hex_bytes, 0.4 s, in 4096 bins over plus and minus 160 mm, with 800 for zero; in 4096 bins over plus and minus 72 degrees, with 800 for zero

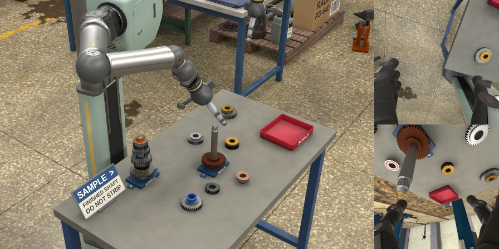R 107 1017 1591, 51 84 19, -33 -1 94, 108, tips 0 -64 145, 23 102 130, 0 62 147, -23 102 129. L 299 943 2132, -1 100 0, -43 0 -91, 126, tips 0 76 145, 23 -74 147, 0 -74 147, -23 -74 147. Base. Camera 2048, 0 56 83, 100 0 0

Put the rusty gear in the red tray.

ABB5CA9DB8008008002418008008008008008008008008008008008008008057FE800800800000800800800800800800800800800800800800800800800
